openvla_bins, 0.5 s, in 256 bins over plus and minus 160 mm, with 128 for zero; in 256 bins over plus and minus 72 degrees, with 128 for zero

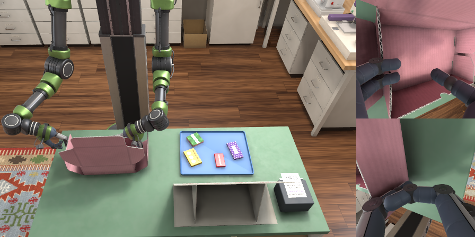R -528 130 1291, 46 58 67, -89 35 31, 1, tips 0 -12 145, 12 -22 97, -12 33 147. L -248 148 1281, -46 75 48, -89 -35 -30, 42, tips 0 30 130, 12 -29 131, -12 -30 131. Base. Camera 1971, 1 -68 -74

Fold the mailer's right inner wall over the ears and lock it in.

184 116 121 129 131 125 6 128 126 128 128 128 128 128 128 128 128 127 127 128 128 128 97 128 128 128 128 127 128 128 128 128 128 128 128
